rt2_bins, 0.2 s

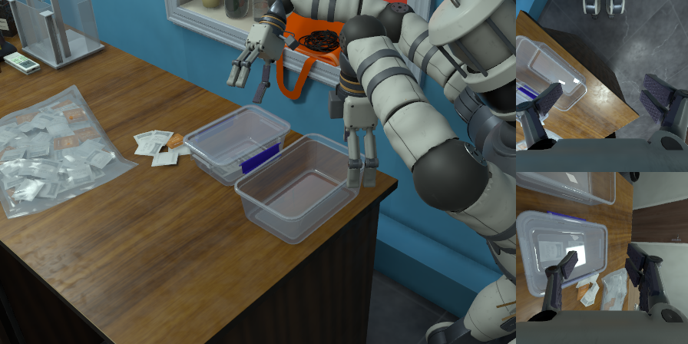R 523 -410 940, 39 67 -63, 50 42 76, 80. L 344 -11 1016, 0 0 -100, 0 100 0, 120. Camera 511 858 1671, 0 -79 -61, -100 3 -4

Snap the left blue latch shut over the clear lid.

0 134 114 128 158 141 91 86 128 128 128 128 128 128 0
